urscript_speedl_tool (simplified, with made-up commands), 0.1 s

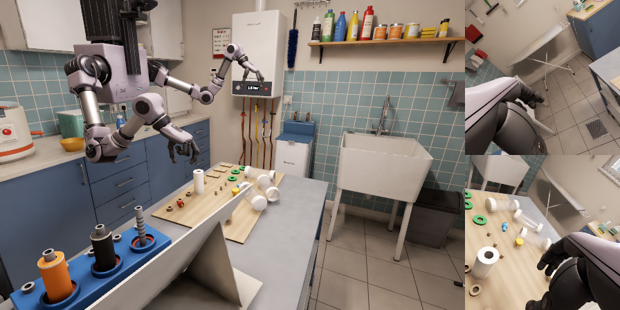R -174 300 801, 1 100 -1, 100 -1 2, 47, tips 15 16 124, 23 78 125, 5 78 125, -11 40 66, -27 38 59. L 116 72 1472, 0 100 0, -95 0 31, 96, tips 15 12 123, 26 -105 124, 5 -106 125, -16 -106 122, -40 -102 103. Base. Camera 496, 0 33 94, 100 -1 0

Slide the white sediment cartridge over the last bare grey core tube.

right: speedl(in_tool([0.206, 0.105, 0.063, 0.04, 0.01, -0.65]), a=5)
right: rq_move(131)
right: set_thumb([0.000, 0.000, 0.000])
right: set_index([0.000, 0.000, 0.000])
right: set_middle([0.000, 0.000, 0.000])
right: set_ring([0.000, 0.000, 0.000])
right: set_little([0.000, 0.000, 0.000])
left: speedl(in_tool([0.000, 0.000, 0.000, 0.00, 0.00, 0.00]), a=5)
left: rq_move(0)
left: set_thumb([0.000, 0.000, 0.000])
left: set_index([0.000, 0.000, 0.000])
left: set_middle([0.000, 0.000, 0.000])
left: set_ring([0.000, 0.000, 0.000])
left: set_little([0.000, 0.000, 0.000])
set_base([0.000, 0.000, 0.00])
